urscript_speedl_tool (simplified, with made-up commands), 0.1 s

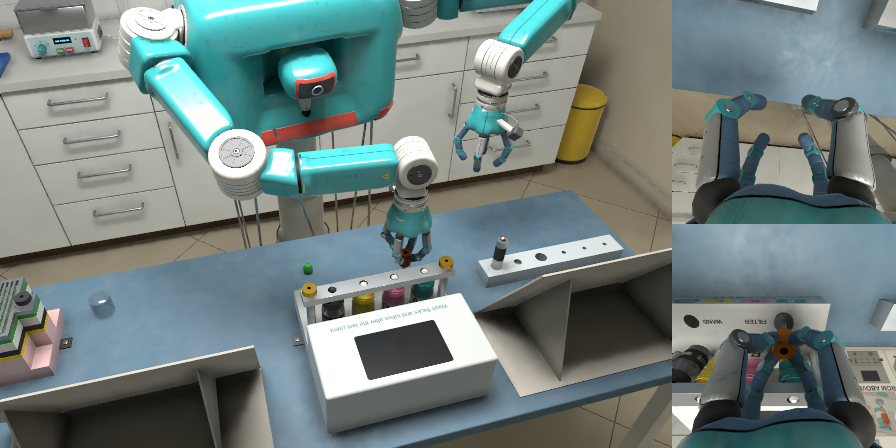R 121 717 742, 0 100 1, 86 0 -51, 16, tips 0 -15 121, 15 0 121, 0 14 121, -14 0 121. L 295 632 946, 0 100 0, -38 0 -93, 55, tips 0 34 123, 34 0 123, 0 -34 123, -34 0 123. Base. Camera 838, -1 65 76, 100 2 0

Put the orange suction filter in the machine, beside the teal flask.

right: speedl(in_tool([-0.002, -0.001, 0.022, 0.00, 0.00, 0.00]), a=5)
right: rq_move(254)
right: set_thumb([0.000, 0.000, 0.000])
right: set_index([0.000, 0.000, 0.000])
right: set_middle([0.000, 0.000, 0.000])
right: set_ring([0.000, 0.000, 0.000])
left: speedl(in_tool([0.000, 0.000, 0.000, 0.00, 0.00, 0.00]), a=5)
left: rq_move(144)
left: set_thumb([0.000, 0.000, 0.000])
left: set_index([0.000, 0.000, 0.000])
left: set_middle([0.000, 0.000, 0.000])
left: set_ring([0.000, 0.000, 0.000])
set_base([0.000, 0.000, 0.00])
